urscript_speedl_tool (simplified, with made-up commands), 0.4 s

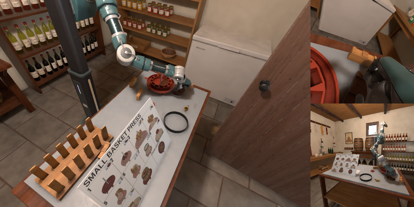R 248 696 830, -4 100 7, 79 -2 61, 19, tips 17 23 106, 17 71 108, 7 44 74, -10 41 66, -21 39 60. Base. Camera 1549, 6 72 69, 100 -8 0

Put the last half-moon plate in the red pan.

speedl(in_tool([-0.002, -0.003, 0.037, -0.01, 0.00, 0.05]), a=5)
rq_move(202)
set_thumb([0.000, 0.000, 0.000])
set_index([0.000, 0.000, 0.000])
set_middle([0.000, 0.000, 0.000])
set_ring([0.000, 0.000, 0.000])
set_little([0.000, 0.000, 0.000])
set_base([0.000, 0.000, 0.000])
